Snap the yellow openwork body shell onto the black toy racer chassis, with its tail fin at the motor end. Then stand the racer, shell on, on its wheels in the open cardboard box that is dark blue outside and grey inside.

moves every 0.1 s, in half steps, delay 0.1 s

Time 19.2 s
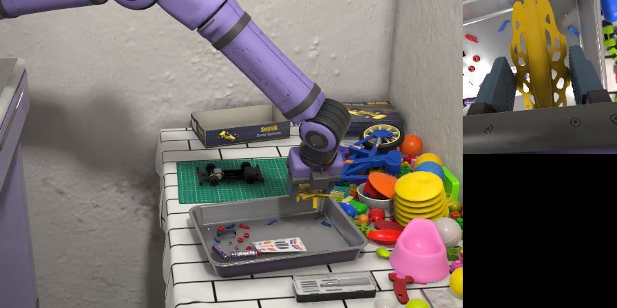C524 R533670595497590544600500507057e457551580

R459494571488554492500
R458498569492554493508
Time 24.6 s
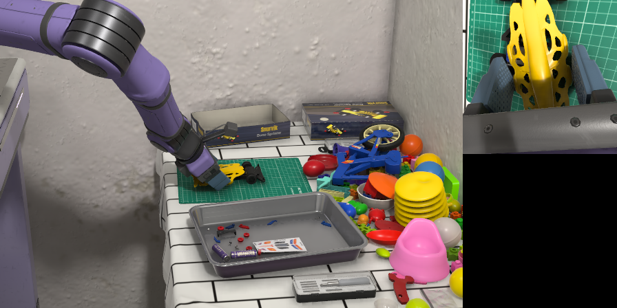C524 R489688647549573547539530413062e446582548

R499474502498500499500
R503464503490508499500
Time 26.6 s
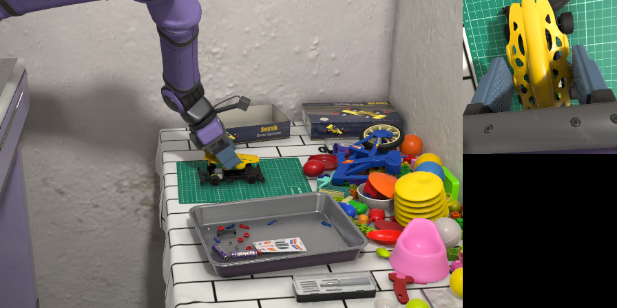C524 R497683654554584507512501401063e461560585

R495516496500504500500
R497516497
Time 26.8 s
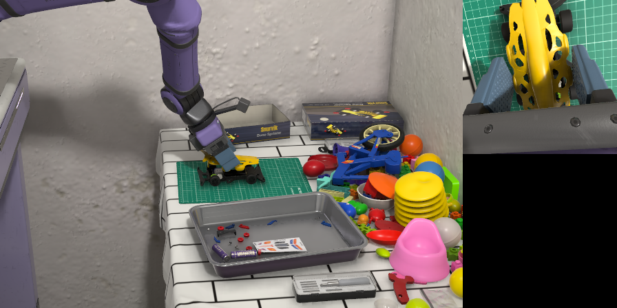C524 R497684654554584506510501401063e462562585

R496514499
R498510499
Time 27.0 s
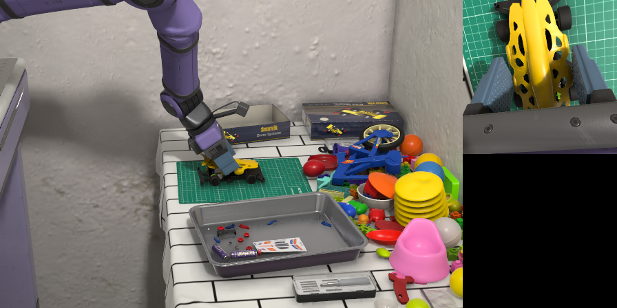C524 R497686654554584506510501401063e462564584

R498504499
R498500499500500500510
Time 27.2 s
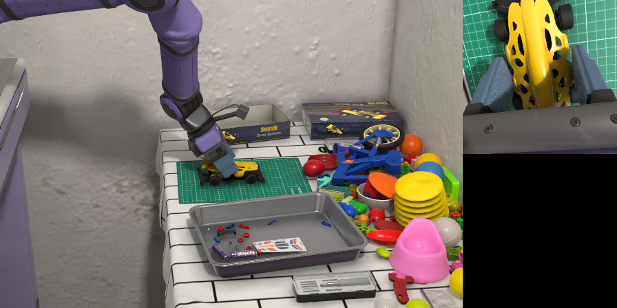C524 R497687654554584506510500401063e462564585

hold
hold
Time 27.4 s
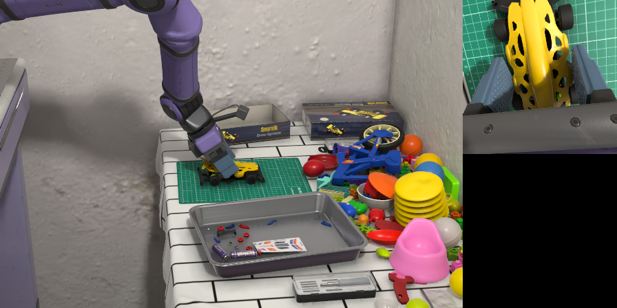C524 R497687654554584506510500400073e462564584

hold
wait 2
R497486501
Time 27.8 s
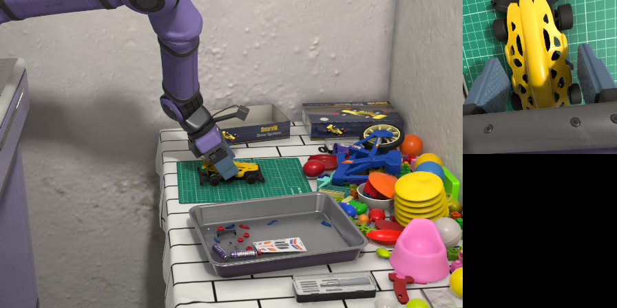C524 R497688654554584506510501400073e462564584

R497476501
R502468501
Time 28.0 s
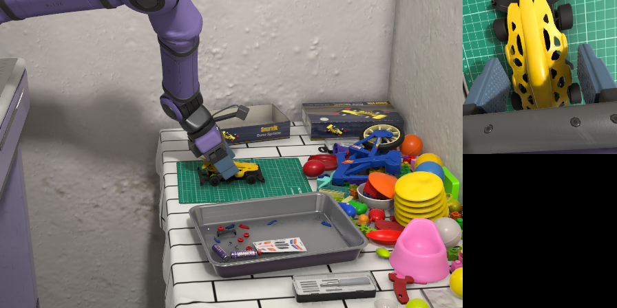C524 R496685654553584506510501400073e462562584

R506464502501498498460
R510470503501498498460
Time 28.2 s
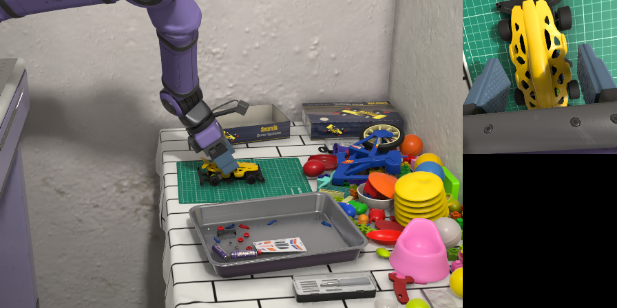C524 R497682654554584506510501401073e461559584

R513482504500498500460
R513492506500496500460
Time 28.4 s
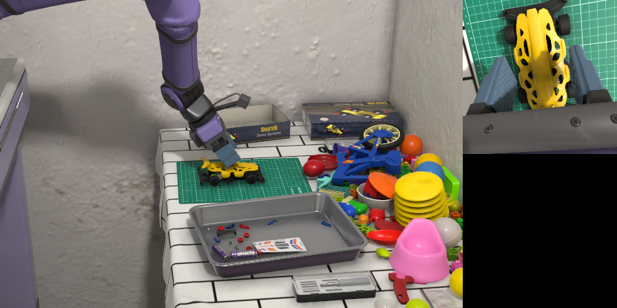C524 R498680654554584507511501401036e461557585

R511496504501496498471
R510500503
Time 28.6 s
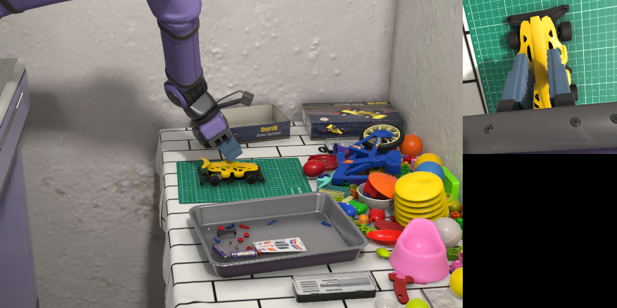C524 R500679654554584507513501401000e461557585

R506502502
R499506502
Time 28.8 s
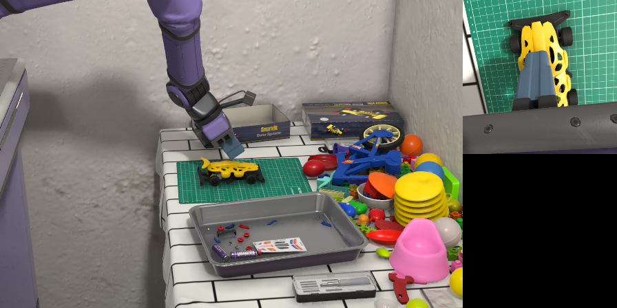C524 R501680655554584508513501401000e461557585

R497508501
R497512501
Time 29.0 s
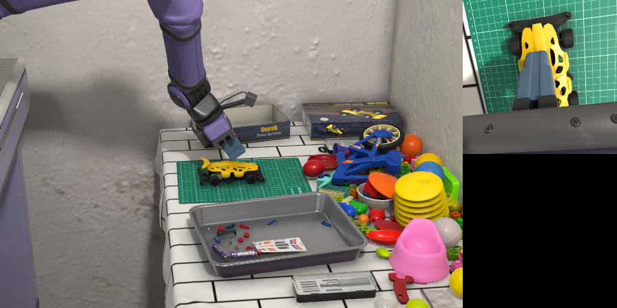C524 R501681655554584508513501401000e461558585

R498514499
R498518499
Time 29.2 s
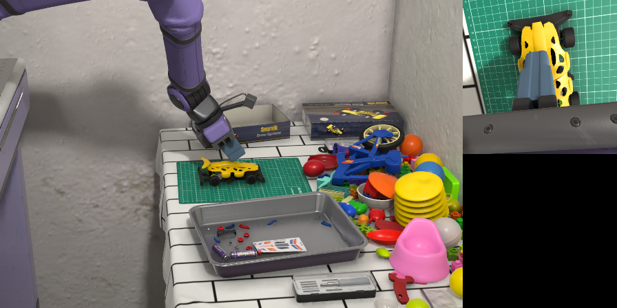C524 R501681655555583508513501401000e461559585

R498524499
hold
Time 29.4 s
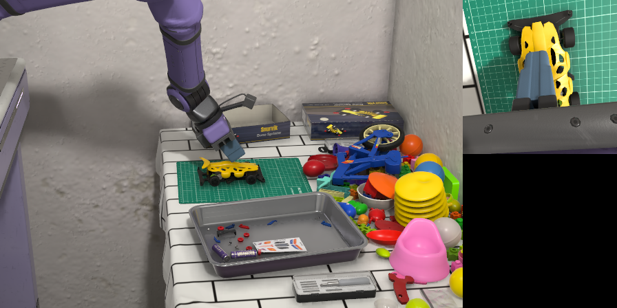C524 R501681655555583508513501401000e461559585

R498526499499500502500
hold
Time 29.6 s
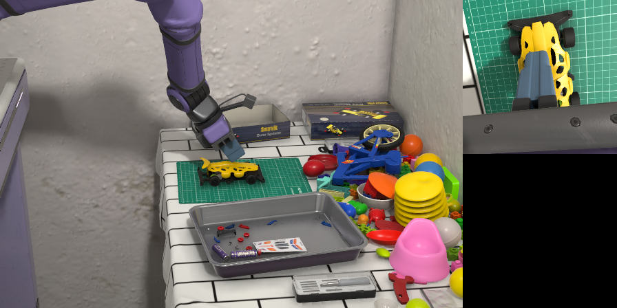C524 R501681655555583508513501401000e461559585

hold
hold
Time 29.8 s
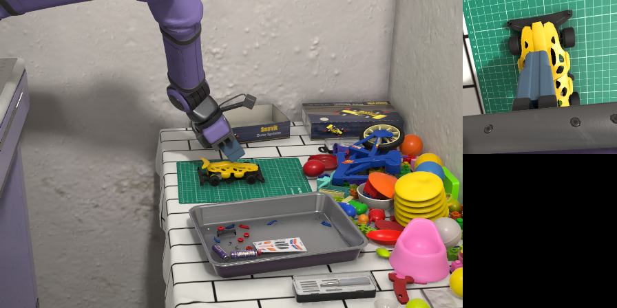C524 R501682655555583508513500401000e461559586

hold
hold
